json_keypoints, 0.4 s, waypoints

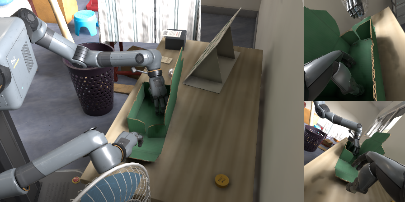R 496 -239 87, 11 32 -94, 43 84 34, 54, tips 16 12 124, 27 82 124, 6 82 124, -16 82 121. L 616 76 18, 1 -1 -100, -27 96 -1, 71, tips 17 -2 123, 27 -89 125, 6 -89 124, -16 -90 121. Base. Camera 565 -964 926, 2 76 -64, 100 -4 -2
{"right": {"points": [482.8, -277.4, 200.1, 480.3, -269.7, 74.9, 512.1, -208.1, 99.7], "thumb": [16.5, 11.8, 123.8], "index": [26.8, 81.9, 124.5], "middle": [5.6, 82.0, 124.5], "ring": [-15.7, 81.9, 121.0]}, "left": {"points": [615.4, 76.3, 138.1, 603.9, 119.1, 17.8, 628.3, 31.9, 18.5], "thumb": [16.6, -1.9, 123.3], "index": [27.4, -88.9, 124.6], "middle": [5.6, -89.0, 123.9], "ring": [-16.5, -90.1, 120.9]}, "base": [0.0, 0.0, 0.000]}

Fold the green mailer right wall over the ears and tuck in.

{"right": {"points": [490.1, -262.7, 160.0, 486.9, -255.6, 34.7, 518.8, -193.8, 59.1], "thumb": [16.6, 11.7, 123.8], "index": [26.5, 82.2, 124.8], "middle": [5.6, 82.1, 124.4], "ring": [-15.6, 82.0, 121.0]}, "left": {"points": [616.1, 77.8, 123.9, 604.6, 120.9, 3.8, 627.4, 34.5, 3.9], "thumb": [16.5, -4.9, 124.0], "index": [27.4, -89.8, 124.7], "middle": [5.6, -89.2, 125.0], "ring": [-16.2, -90.1, 120.6]}, "base": [0.0, 0.0, -0.001]}
